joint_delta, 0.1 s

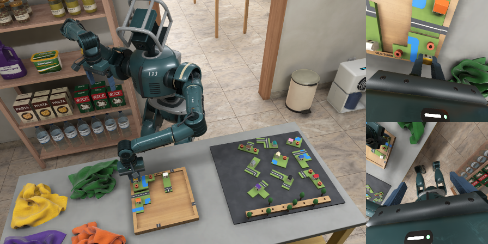R joints 149 17 -107 86 -35 98 -115, 350 -42 405, 0 0 -100, 0 -100 0, 110. L joints 94 36 -101 86 -86 81 91, 520 182 57, 0 0 -100, 66 -75 0, 21. Torso joints 364. Base. Camera 1008 798 1090, -60 -40 -69, -49 87 -8

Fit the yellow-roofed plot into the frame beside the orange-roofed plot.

R500500500500500500500500 L494502500500496491500479
